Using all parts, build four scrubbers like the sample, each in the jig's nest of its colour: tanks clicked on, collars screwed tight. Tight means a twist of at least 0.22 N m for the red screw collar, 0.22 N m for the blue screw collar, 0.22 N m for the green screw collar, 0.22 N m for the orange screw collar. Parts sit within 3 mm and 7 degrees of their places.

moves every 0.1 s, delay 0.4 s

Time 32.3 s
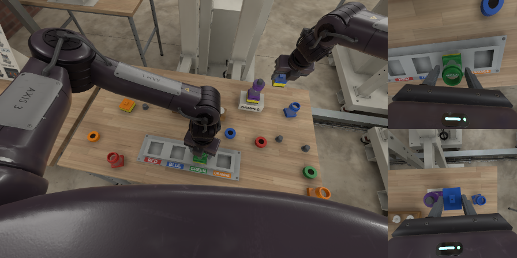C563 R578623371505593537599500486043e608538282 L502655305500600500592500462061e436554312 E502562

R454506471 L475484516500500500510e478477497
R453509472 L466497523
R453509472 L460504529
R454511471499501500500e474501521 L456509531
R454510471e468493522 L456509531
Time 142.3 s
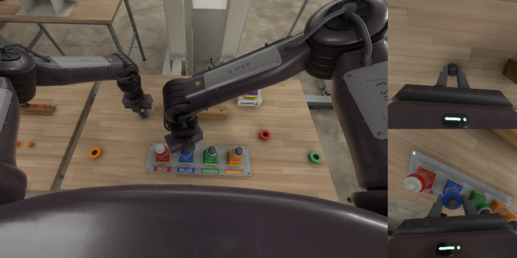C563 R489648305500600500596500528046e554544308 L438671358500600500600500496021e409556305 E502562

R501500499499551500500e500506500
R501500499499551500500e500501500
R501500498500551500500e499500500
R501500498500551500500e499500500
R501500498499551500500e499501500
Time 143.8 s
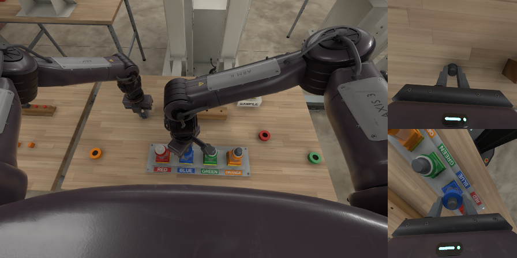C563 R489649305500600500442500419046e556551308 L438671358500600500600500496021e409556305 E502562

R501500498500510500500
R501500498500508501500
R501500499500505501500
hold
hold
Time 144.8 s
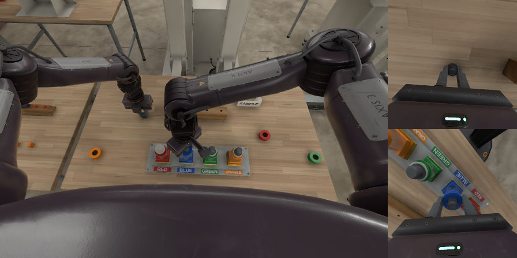C563 R489649305500600500432500427046e556552308 L438672358500600500600500496021e409557305 E502562

hold
R502494499
R502486499e500487501
R505479500500498500500 L501495497
R509475501500495500500e506470499 L502488495
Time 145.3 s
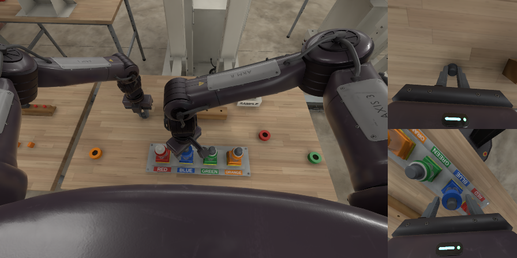C563 R489649305500600500431500428065e556552308 L438672358500600500600500496021e409556305 E502562

R517478503500492500500e511462497 L506481490
R527486506500487500500e519471495 L511475481
R534493508500484500500e528484494 L515473472
R537497509500483500500e530490493 L519473466
R538499510500482500500e532496492 L521475463
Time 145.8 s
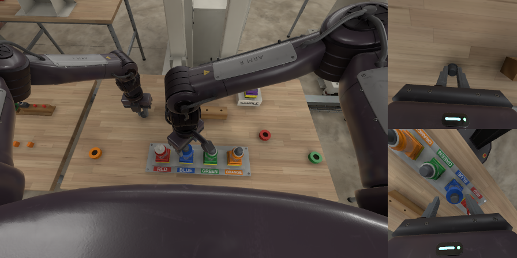C563 R493638306500600500436500423065e560539307 L439667356500600500600500496021e406553304 E502562

R538500510500481500500e533497490 L521475462
R538500510500481500500 L521476461
R537499510500482500500 L521475461
R537499510500482500500 L521475461e500489499
R537500510500482500500 L521476461
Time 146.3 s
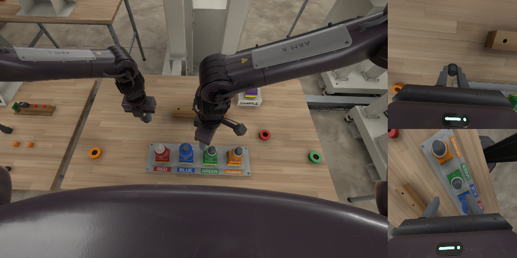C563 R512637312500600500464500407065e576533303 L448653339500600500600500496021e397545299 E502562

R537502510500482500500 L520479464
R537505510500481499500 L517483466
R537510511501481499500 L515486472
R537516511501482500500e521516488 L512492477
R537520509500482500500e523522487 L509496482
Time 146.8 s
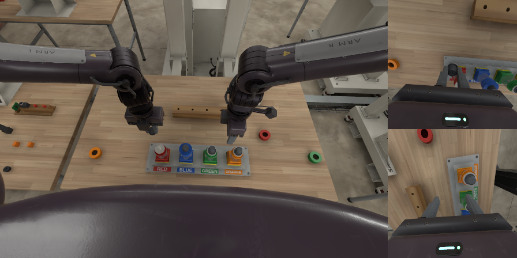C563 R532637319500600499498499400065e591530295 L459640318500600500600500496021e395540298 E502562

R537522510500482500500e521525487 L507498488
R536523510500481500500e516526489 L504499493
R536523510500481500500e514524489
R534521509501482500500e511519490
R531520508501484500500
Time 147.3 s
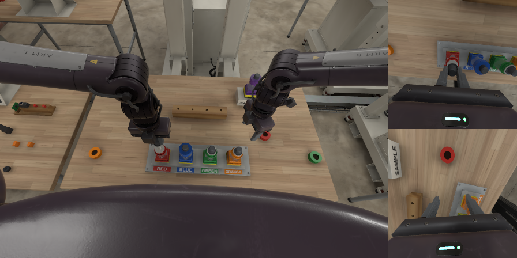C563 R552646325500600500533500406065e603538288 L465636307500600500600500496021e398539299 E502562

R526517506501486500500 L499499498
R521513505500489500500e502511498
R515508504500492499500e501511498
R509505502501495499500
R504502501501498500500
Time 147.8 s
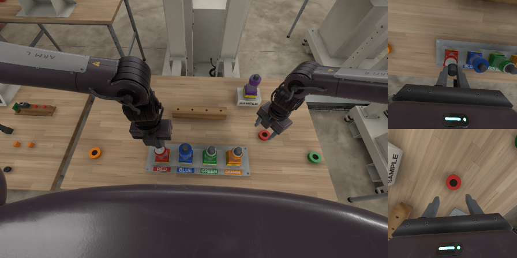C563 R570659330500600500561500421065e609547283 L465636306500600500600500496021e398539300 E502562

R501501499
R500499499500500500500 L499500499
hold
hold
hold
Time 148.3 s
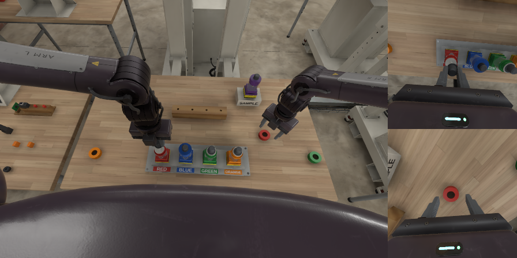C563 R575662332500600500568500426065e610549281 L465636306500600500600500496021e398539299 E502562

hold
hold
R497499499 L498500499
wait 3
R498506499 L499504498
R496514499 L498508497
R496519500 L498509498
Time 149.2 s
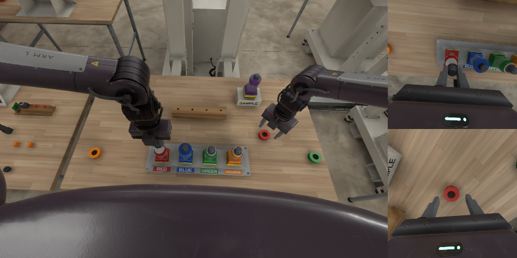C563 R574661332500600500568500426065e610549281 L465636307500600500600500496021e397539299 E502562

R497520500 L498508499
R498516499 L498507498
R499509498500500500468 L499506498
L500504498
R500500499 L500502499
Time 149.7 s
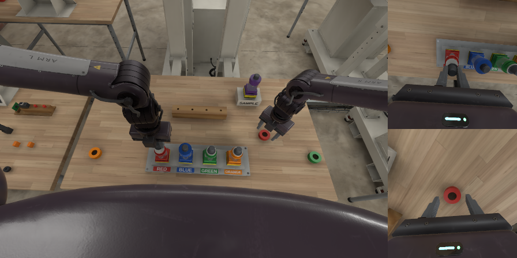C563 R573668332500600500568500426065e607554284 L465639306500600500600500496021e397541300 E502562

L499501499
hold
hold
hold
hold
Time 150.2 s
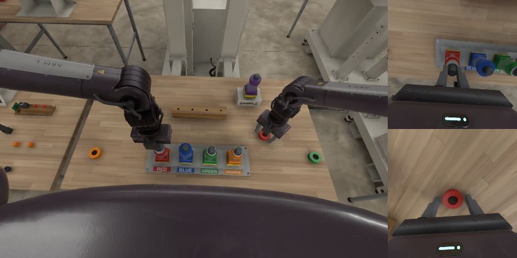C563 R573672332500600500568500426056e606555285 L465642306500600500600500496021e398543300 E502562

hold
L500503499
L500506499
L499506499
R499498499 L499505499501500500517
R497491498501499500500
R494482497501497500500
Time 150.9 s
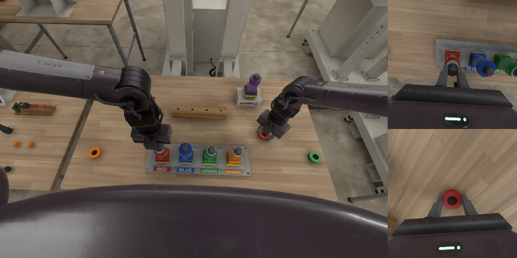C563 R573672332500600500568500426046e606555285 L465643306500600500600500496021e398544300 E502562

R484477495500494500500
R471475493499489500500
R460477490500485500500e487487515
R454479488500483500500e483489517 Le502497501
R451481487500481499500
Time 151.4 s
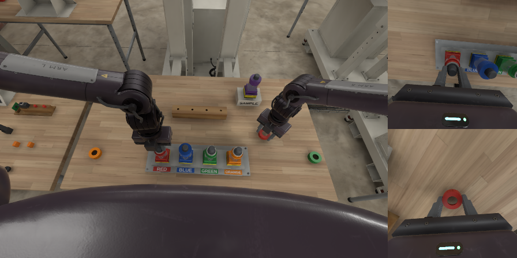C563 R571667331500600501570500428046e607552284 L464645306500600500600500496038e398544300 E502562

R450481487500481500500
R452482487500481500500
R452481488499481500500 L500498498
R451481488499481500500 L500490498
R451481488500481500500e466491519 L498482499500499500500
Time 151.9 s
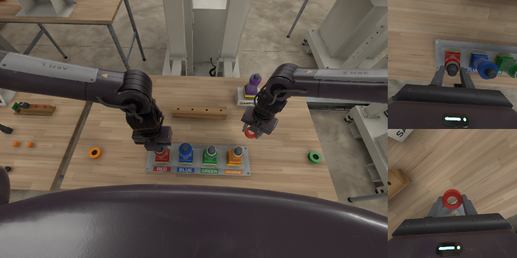C563 R546655325500600501590500456046e599547292 L465645306500600501600500496038e399544300 E502562

R451482487500481500500e463489518 L493478499500498500500
R452481487500482500500e461490516 L485479499500496500500
R452481487500482501500e460491513 L473490501500491500500
R451484487500481501500 L461503501499487500526
R451487488500481500500 L454512502500486500500
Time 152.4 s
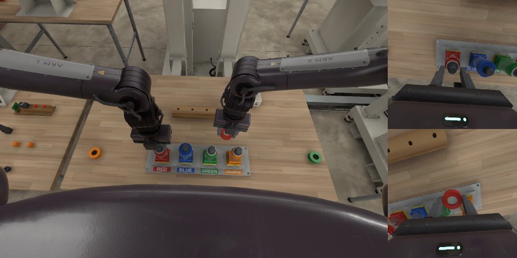C563 R522645320501600500599499488046e582541302 L464639306500600501600500497038e396540298 E502562

R452490488500481500500 L451517503500485500500
R452494487500481501500 L451519502500485500500
R454497487500482501500 L452519502500485500500
R457499488500483500500 L453519501500485501500
R462500489500484500500 L453520502500485501500
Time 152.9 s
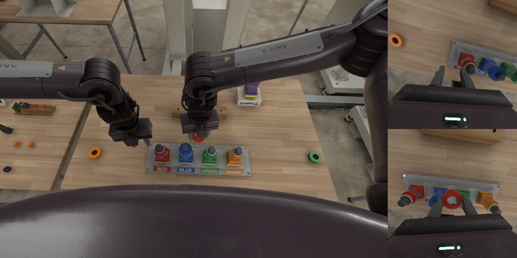C563 R495637314500600500597500524046e559538308 L445640307500600500598500517039e380542282 E502562

R469501491500487501500 L453520502500485500500
R476502493501490501500 L453519502501485500500
R484501495501493501500 L457517502501486501500
R491500497500496501500 L462515501500487501500
R498500498 L469512502500489500500
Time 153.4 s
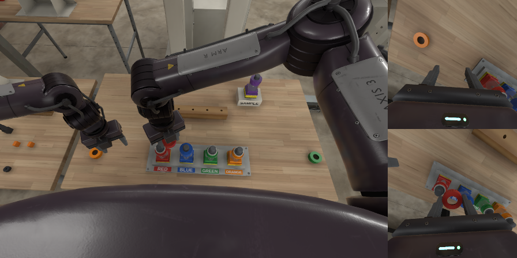C563 R471636308501600500584500554046e538539307 L419651309500600499589500545064e370548263 E502562

R501500499500500500500 L476509501500492500500
L484505500501495501500
L491503499501497501500
L496501499
hold
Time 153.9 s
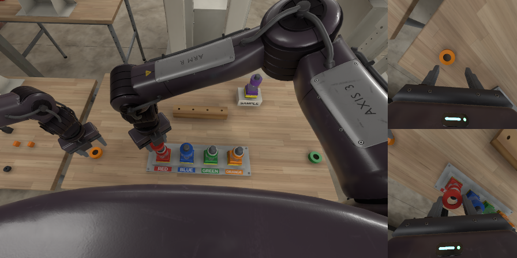C563 R465637306500600500579500561046e534539306 L397660311500600500576500565064e368549256 E502562

L501499499500500500500
hold
hold
hold
hold
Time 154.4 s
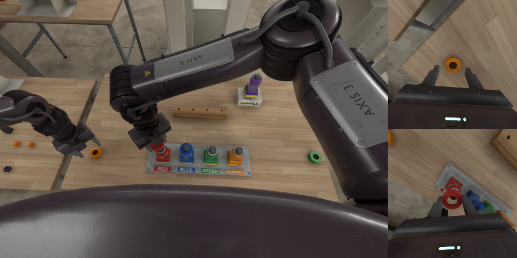C563 R465637306500600500579500561046e533539305 L393662311500600500573500568064e368550255 E502562

R503500498 L503498499
hold
R503499499
R502499499
hold
R501500498 L501500499
R502505499 L501506499
R503510499 L501514498
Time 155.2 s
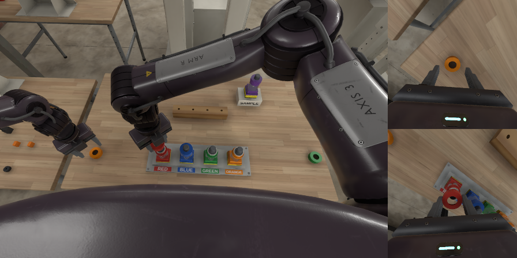C563 R465637306500600500579500561046e534539306 L394661311500600500574500568064e368550255 E502562

R503513499 L502519499
R502514499 L502520499
R501514499 L501515498
R501511499 L500508499500500500468
R501508498 L501503499
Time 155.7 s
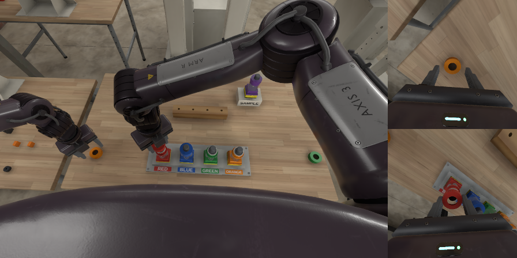C563 R466641306500600500579500561046e534542306 L394667311500600500573500568064e369551258 E502562

R501505498
R501502499
R502501499500500500500
hold
hold
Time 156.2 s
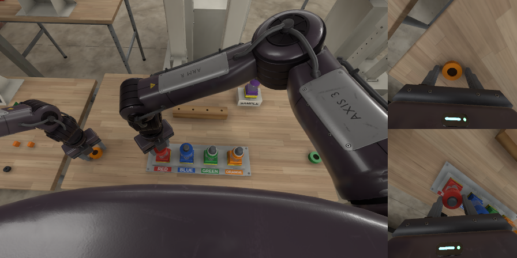C563 R466647306500600500579500561046e533545306 L394672311500600500574500568064e370552261 E502562

hold
hold
R501501499500517500500e499505500
R501501498500535500500
R501501498500546500500
R501502499500552500500
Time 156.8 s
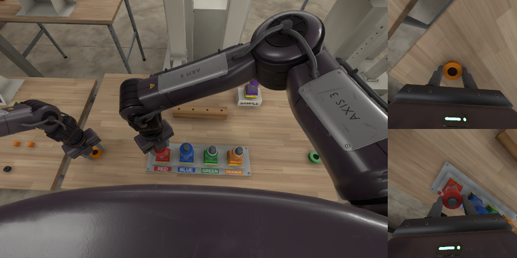C563 R466647307500600500579500561046e532545306 L394672311500600500574500568045e370552261 E502562

R501501499500554500500
R501501499500555500500e501514499
R501502499500555500500e499504499
R501502499500555500500e497500499
R501501499500554500500e498502499 Le499503499
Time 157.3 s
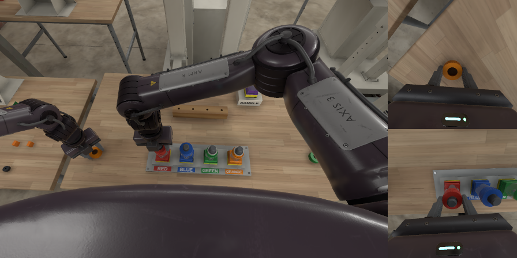C563 R465646306500600500598500482046e534552306 L394671311500600500574500568045e369552261 E502562

R501501499500554500500e497502500
R501501499500555500500e498503499 Le499502500
R502501499500555500500e498502499
R502502499500555500500e498504499
R502502499500555500500e498501500
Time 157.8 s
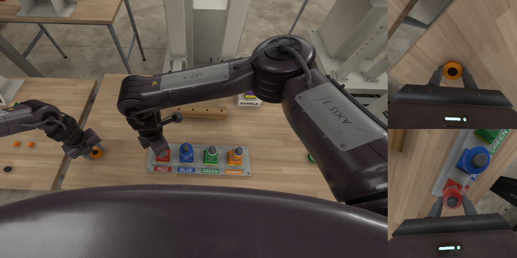C563 R465646307500600500536500407046e534553306 L394671311500600500574500568045e369552260 E502562

R502501499500554500500
R502501499500552500500e500511499
R502501499500542500500
R502501499499529500500
R502501498499516500500
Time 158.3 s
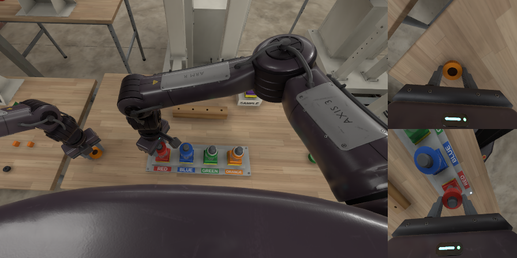C563 R465646307499600500438500422046e535554306 L394671311500600500574500568045e369552260 E502562

hold
hold
R501501498500500499515
hold
hold
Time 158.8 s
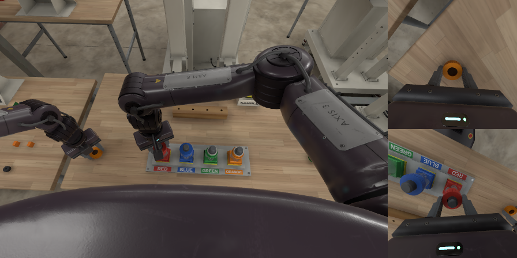C563 R465647307499600500409499459046e536558306 L394672311500600500574500568045e369552260 E502562

hold
hold
hold
R502499499500497500500
R502499499500484501500
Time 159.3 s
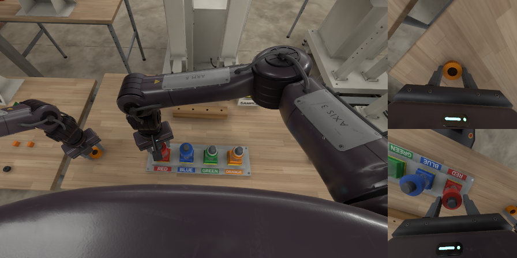C563 R465648307500600500409500459061e536559306 L394672311500600500574500568045e369552260 E502562

R502499499500469501500
R501499499500458500500e494487500
R501499498500452500500
R501499498500450500500
R501499498500450500500e492483499
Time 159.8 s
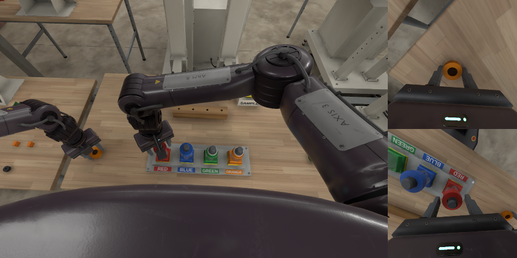C563 R465648307500600500427500432061e536557306 L394672311500600500574500568045e369552260 E502562

R501499499500450500500
R501499499500449500500
R501499499500449500500
R502499499500450500500e492481497
R502499499500450501500
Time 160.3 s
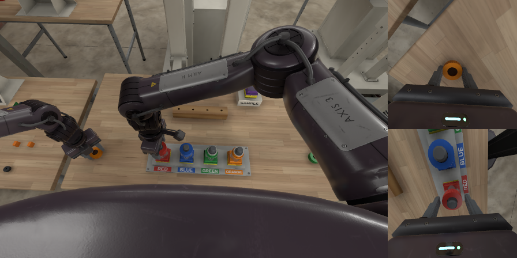C563 R465648307500600500503500400061e533548306 L394672311500600500574500568045e370553260 E502562

R501498498500449501500e496490498
R501498498500449500500e497497499
R501500499500450500500e497499499
R501500500500450500500e499503500
R501499499500449500500e499501500
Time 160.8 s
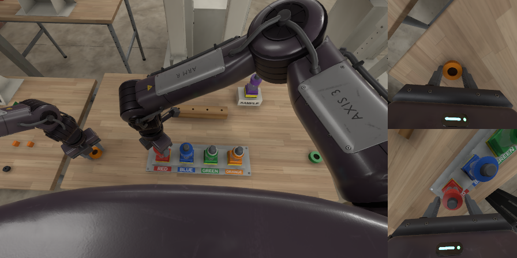C563 R465647307500600500584500446061e530540305 L394671311500600500574500568045e370552260 E502562

R502499498500449500500e499501500
R502499498500449500500e499503500
R501499499500450501500e498499499
R501499499500450501500e498498499
R501499499500449500500e499502500
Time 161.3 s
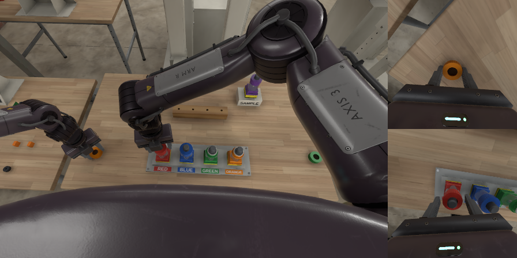C563 R466647307501600500592499539061e530540304 L394672311500600500574500568045e370553260 E502562

R501499499500449500500e499502500
R501499499500450500500e500499500
R501499498500452500500e500500500
R501499498500461500500e499502500
R502499499500473500500
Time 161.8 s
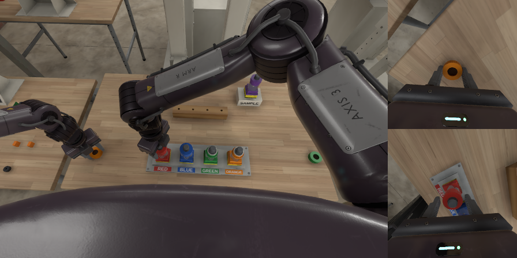C563 R465647307500600500521500598061e530540304 L394672311500600500574500568045e370553260 E502562

R502499499500487500500
R501500499500496500500
hold
R501499499500500500471
hold
